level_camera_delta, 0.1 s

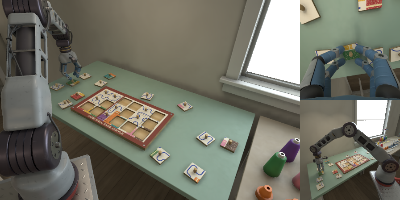R -449 543 977, 0 100 -1, -71 0 -71, 24, tips 18 -20 147, 18 20 147, -18 20 146, -18 -20 147. Base. Camera 604, 1 59 81, 100 -1 0

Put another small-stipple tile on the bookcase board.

R477505518500480500499t500500500i500501500m500500500r500500500 B500500500
